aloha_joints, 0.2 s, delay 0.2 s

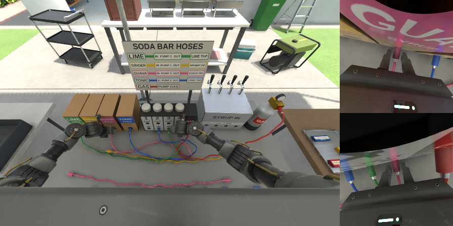R joints 28 10 -56 78 -28 -70 82, 528 -60 47, 40 1 -92, 1 -100 0, 28. L joints 14 41 -26 82 -42 -39 72, 523 401 50, 43 -6 -90, 0 -100 7, 28. Torso joints 937. Base. Head 0 54. Camera 123 0 823, 58 0 -81, 0 -100 0
[0.246, 0.711, -0.456, 1.432, -0.739, -0.678, 1.252, 0.26, 0.492, 0.172, -0.975, 1.355, -0.489, -1.213, 1.432, 0.26, 0.937, 0.000, 0.000, 0.000, 0.003, 0.948]

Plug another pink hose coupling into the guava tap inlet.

[0.061, 0.830, -0.379, 1.735, -0.733, -0.779, 1.398, 0.26, 0.354, 0.275, -0.909, 1.733, -0.496, -1.342, 1.528, 0.26, 0.937, 0.000, 0.000, 0.000, 0.003, 0.947]
